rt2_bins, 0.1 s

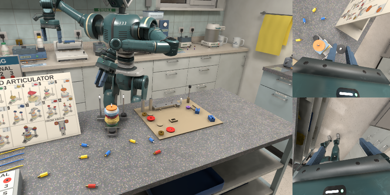R 375 -301 341, 0 0 -100, 0 -100 0, 110. L 577 175 209, 47 -19 -86, -38 -93 -1, 28. Base. Camera 1385 765 600, -84 -35 -43, -40 92 3

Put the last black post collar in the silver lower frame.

0 128 128 128 128 128 128 0 128 128 121 128 128 128 254 128 128 128
